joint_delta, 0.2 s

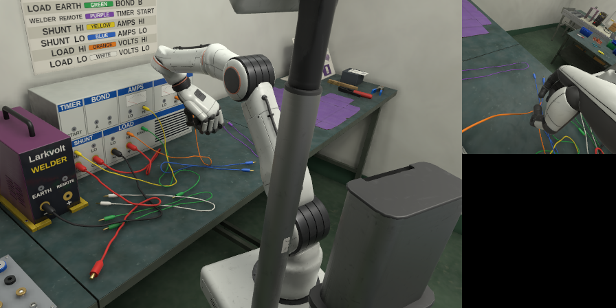R joints -9 32 73 -65 115 113, 668 -35 126, 24 -8 -97, -70 -71 -12, 9, tips 24 45 154, 25 89 156, 9 62 105, -14 58 94, -30 55 84. Torso joints 410. Base. Camera -440 486 717, 75 -44 -49, -47 -88 8

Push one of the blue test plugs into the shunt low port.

R542535482486583556500t499500500i500500500m500500500r500500500l500500500 B500500500
